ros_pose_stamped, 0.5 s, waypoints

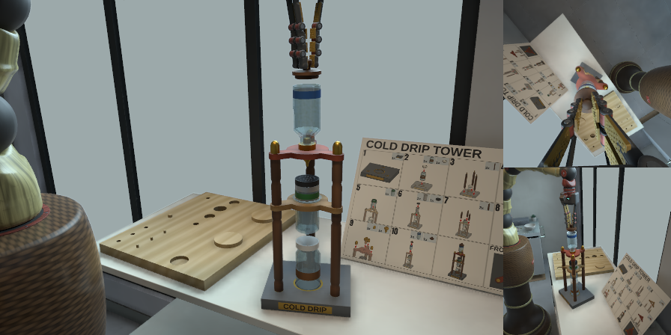R 577 -331 1356, 0 0 -100, -94 33 0, 19. Base. Camera -122 -916 1403, 64 71 -29, 73 -68 -4
pose: {position: {x: 0.5772, y: -0.3305, z: 1.3557}, orientation: {x: -0.578, y: 0.816, z: 0.001, w: 0.000}}
gripper: {position: 0.0191}
base: {forward: 0.0000, left: 0.0000, turn_left: 0.000}

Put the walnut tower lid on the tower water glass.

pose: {position: {x: 0.5767, y: -0.3293, z: 1.3545}, orientation: {x: -0.578, y: 0.816, z: 0.000, w: 0.000}}
gripper: {position: 0.0090}
base: {forward: 0.0002, left: 0.0000, turn_left: 0.000}
